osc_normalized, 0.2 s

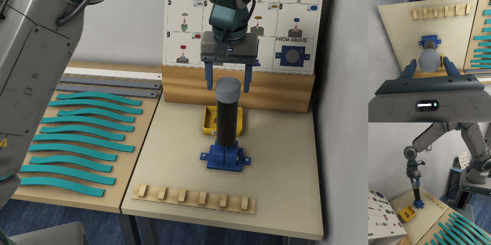R 392 -477 249, 0 -1 -100, 41 91 -1, 70. Base. Camera -243 -248 762, 72 -14 -68, -24 -97 -5

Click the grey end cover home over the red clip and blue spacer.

[-0.024, 0.010, 0.177, 0.000, 0.000, 0.000, -0.35, 0.000, 0.000, 0.000]
